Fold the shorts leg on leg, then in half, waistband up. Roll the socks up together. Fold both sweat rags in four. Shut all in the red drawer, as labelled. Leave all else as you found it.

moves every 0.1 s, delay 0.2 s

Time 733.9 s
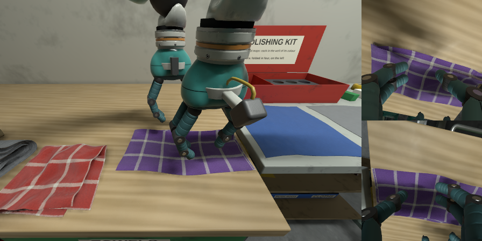C533 R511542296499600508402501480044t500469645i512530647m488530647e584469286 L498543323502600492598500520044t500531645i512470647m488470647e436464290 E500533

R487512502500509500500 L507511495500509500500
R491511503 L505511496
R496507502 L502507498
hold
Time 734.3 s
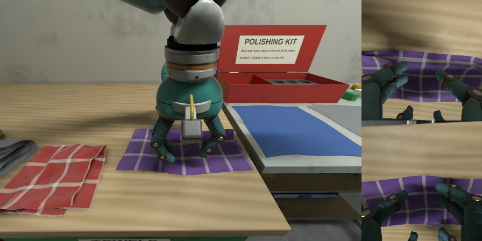C534 R502547294500600509400500501044t500469645i512530647m488530647e574473287 L501548319500600491600500499044t500531645i512470647m488470647e439468289 E500533

L500500500
hold
R500500501501500500500 L500501500499500500500
R500501505502500500500 L500502501497500500500
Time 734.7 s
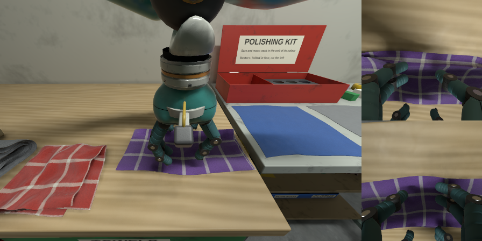C533 R503548296500600509400500500044t500469645i512530647m488530647e575473289 L503549321500600492600500500044t500531645i512470647m488470647e441468291 E500533

R501502508504500500500 L501504502496500499500
R501504507505500500500 L501505502496500499500
R501505505504500500500 L500506501496500500500
R501507502502500500500 L500508500497500500500
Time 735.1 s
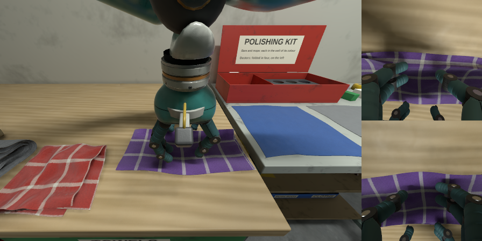C534 R501549297500599513400500501044t500469645i512530647m488530647e573474287 L502550320501599487600499499044t500531645i512470647m488470647e440470289 E500533

R501508501501500500500 L500508500
R500506500 L500505501
hold
hold
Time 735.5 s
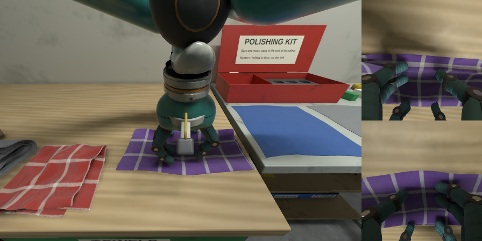C534 R502552298500599516400500501044t500469645i512530647m488530647e573475287 L501554320501599484600499499044t500531645i512470647m488470647e442473289 E500533

hold
L500501500
R500501500 L500502499
R500502500 L500503499
R500503500
R500503501 L500502500
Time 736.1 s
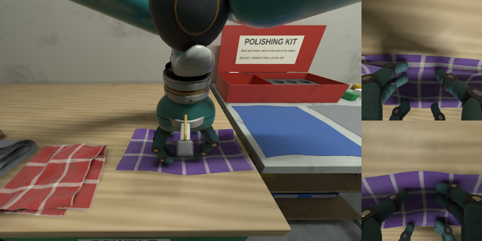C534 R502553298500599516400500501044t500469645i512530647m488530647e573476287 L502554320501599484600499499044t500531645i512470647m488470647e442473289 E500533

L500503500
R500502500 L500504499
R500503500 L500503499
R500503500
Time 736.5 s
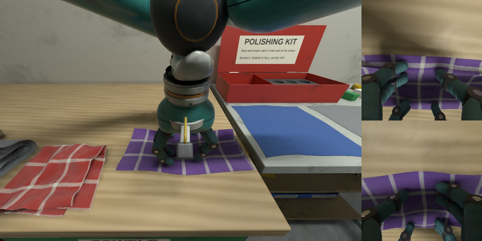C534 R502554298500599516400500501044t500469645i512530647m488530647e573476287 L501555320501599484600499499044t500531645i512470647m488470647e442474289 E500533

R500502501
hold
R501502500
hold
Ri500501501
hold
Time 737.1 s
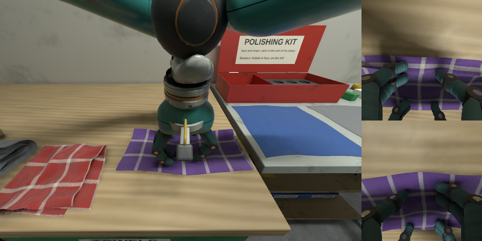C534 R504556299499599516400500499044t500469645i512529646m488530647e576478288 L503557320500599484600500501044t500531645i512470646m488470647e445475289 E500533

Rt500505500i500496500m500495500 Lt500495500i500504501m500505500
hold
Rt500505500m500495500 Lt500495500m500505500
R501502501t500505500i500496500m500495500 Lt500495500i500505500m500505500
Rt500505500i500496500m500495500 L501502500t500495500i500505500m500505500
Rt500505500i500501500m500495500 Lt500495500i500505500m500505500
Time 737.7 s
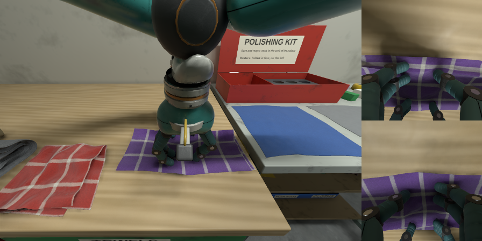C534 R504556299499599516400499499037t500473645i512528646m488526647e576478288 L503556320500599484600500501036t500526645i512472647m488474647e445475289 E500533

Rt500505500m500495500 Lt500495500i500505500m500505500
Rt500505500m500495500 Lt500495500m500505500
Rt500505500i500501501m500495500 Lt500495500i500504500m500505500
R501502500t500505500i500501501m500495500 Lt500495500i500504500m500505500
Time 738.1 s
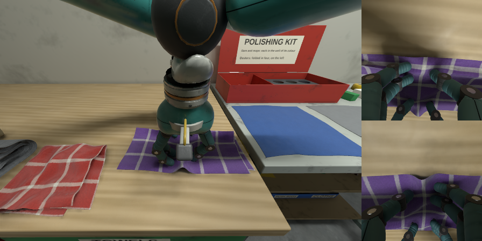C533 R501553299499599516400499500028t500479645i512528646m488520647e573475287 L501553320500599484600500500026t500521645i512476646m488480647e442472289 E500533

Rt500505500m500495500 Lt500495500i500504500m500505500
Rt500505500m500495500 L500503500t500495500i500504501m500505500
Rt500505500m500495500 Lt500495500i500504501m500505500
Rt500505500m500495500 Lt500495500m500505500
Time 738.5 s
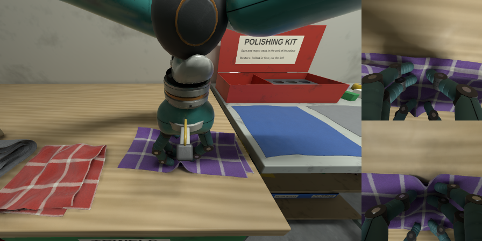C534 R504556299499599516400500499020t500484646i512528646m488515647e576478288 L503557320500599484600500501015t500515645i512480646m488486647e445475289 E500533

R501503501t500505500m500495500 Lt500495500i500504501m500506500
Rt500505500m500494500 Lt500495500i500504500m500506500
Rt500505500m500494500 L501502500t500495500i500504500m500506500
Rt500505500m500494500 Lt500495500i500504501m500506500
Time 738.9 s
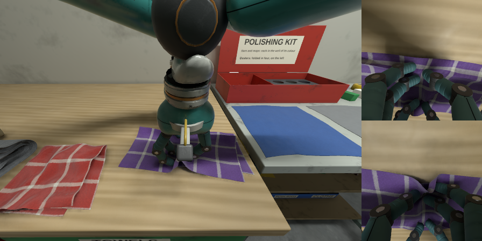C534 R504556299499599516400500499012t500489646i512528646m488509647e576478288 L503557320500599484600500501004t500509645i512483646m488491647e445475289 E500533

R501502500t500505500m500494500 Lt500495500i500504501m500505500
Rt500505500 Li500504501
Rt500508496i500494499m500493496 Li500505500
Rt500516491i500486497m500486493 Li500505500m500504498
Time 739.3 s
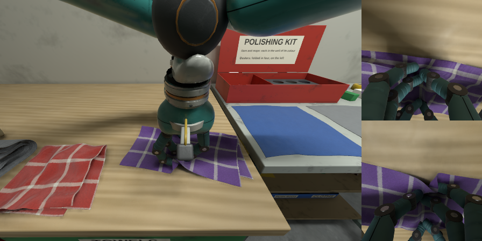C534 R504555299500599516400500499005t500494646i512529646m488504648e576478288 L503556320501599484600500501000t500505646i512488646m488496648e445475289 E500533

Rt500521487i500481495m500482490 Li500505500
Li500505500
R500501501
Rt500515491m500483491 Li500505501
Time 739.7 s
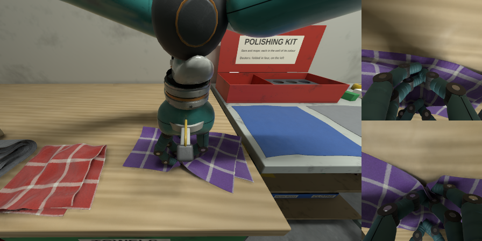C533 R501553299500599516400500500000t500501643i512519644m488501646e573475287 L501553320500599484600500500000t500504647i512492646m488496648e442472289 E500533

R500502500 L500503499
Li500505500
Lt500490495i500505497m500510496
R500503500 L500503500t500482490i500510494m500516492
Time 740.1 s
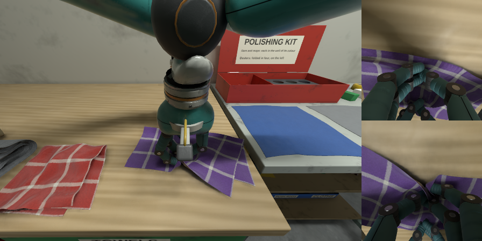C534 R504556299500599516400500499000t500502643i512518644m488501646e575478288 L503556320501599484600499501000t500504647i512497647m488496648e444475289 E500533

Lt500476485i500515491m500520489
Lt500478486i500514492
L501502500t500479487
R501502500
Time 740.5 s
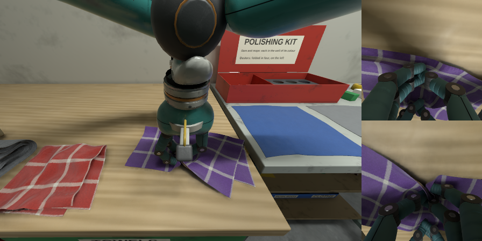C534 R504556299500599516400500499000t500502643i512518644m488500646e575478288 L503557320501599484600499501000t500501645i512498645m488498647e444475289 E500533

L500502500
hold
L500503500
hold
R500503500 Li500513494
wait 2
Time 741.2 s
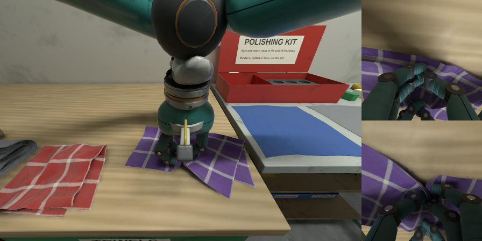C534 R504556299500599516400500499000t500502643i512518644m488500646e576478288 L503557320501599484600499501000t500500645i512499645m488498647e445476289 E500533

hold
R501500500 L500500500
R501497500 L500497500
R500493500 L500493500500500501500
R500489500t500513493i500494499m500485493 L500489500
R500488499t500507496i500499500m500490495 L500488500
R500489499t500505498i500502501m500492497 L500488501
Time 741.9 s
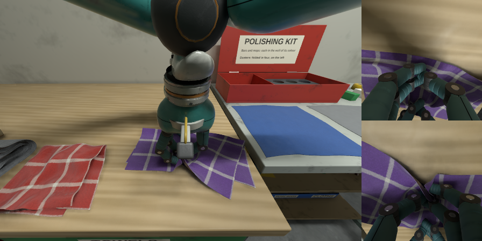C534 R502553298500599516400500501000t500503643i512516644m488500646e573476287 L501554319500599484600500499000t500500645i512499645m488498647e442473289 E500533

R500489500i500501500 L500488501
R500489500 L500489500t500505501i500497501m500498500
R500489499 L500489500
R500489499 L500489500t500505500i500497501m500498499
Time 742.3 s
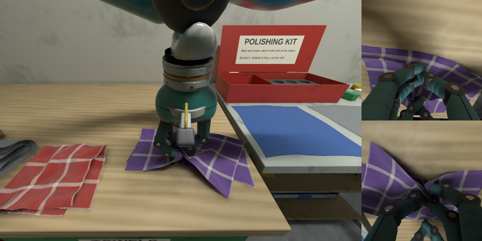C534 R502548298500599516400500501000t500502644i512517645m488502647e574473287 L501549320500599484600500499000t500500645i512499645m488498647e441470289 E500533

R501491500t500507497 L500491500m500499500
R501494500 L500494500t500501500m500500499
R500497500 Lt500499499i500499500m500501499
Ri500499500 Lt500498499
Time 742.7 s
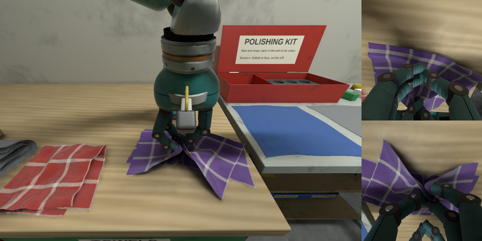C534 R502543298500599516400500501000t500502644i512518644m488502647e575470287 L501544320500599484600500499000t500505645i512497646m488496647e441467289 E500533

Li500501500
Li500501500
Lt500499500i500499500
R500503499499500500500 L498500500500498500500t500507501i500492501m500494501
R500505499 L496499500500496500500t500521502i500479502m500480502
R500508498499500500500 L492498501501494500500t500527501i500471501m500475501
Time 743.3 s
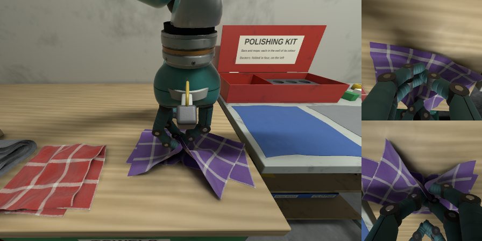C534 R502542298500599516400500501000t500502644i512517645m488502647e575470287 L501543320500599484600500499000t500504644i512497646m488496646e441467289 E500533

R500510498498500500500 L490497501501493500500t500524500i500475500m500476500
R500511498 L490497500501492500500i500485499
R500511498498500500500 L490497500501491500500
R500512498 L489496501501491501500i500498500
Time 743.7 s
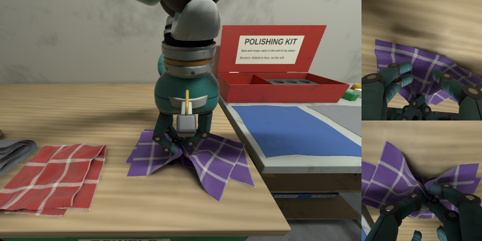C534 R502545297500599514400500501000t500502644i512517645m488502647e574472287 L498542320501599485600500508038t500529646i512473647m488475647e437466289 E500533

R500511498498500500500 L490496501501492500500t500499500
R500508498 L492498500501493500500t500499500
R500506499 L494499500500495500500i500501500
R500504499
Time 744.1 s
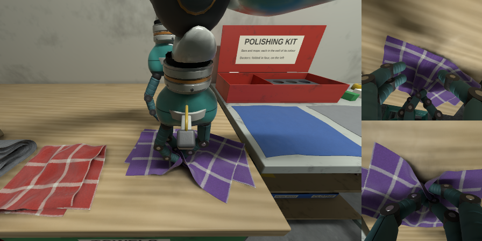C534 R502550296500599511400500501000t500502644i512517645m488502647e574475286 L494541320502599487598500521051t500535646i512466647m488467647e431464289 E500533

hold
L500500500
hold
Rt500506497
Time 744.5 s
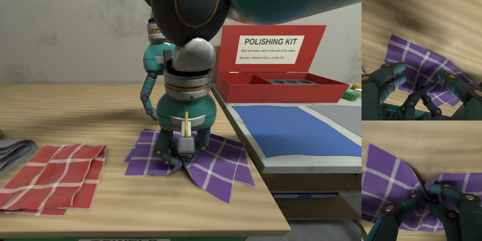C534 R502552296500599511400500501000t500502644i512517645m488502647e574476286 L493540321503599487597500525050t500534646i512467647m488467647e430463289 E500533

Rt500496500i500504501m500501498
Rt500476502i500512502m500520500
Rt500466502i500517502m500527500
Rt500470502i500514501m500531501
Rt500479499i500509500
Rt500490499m500511499
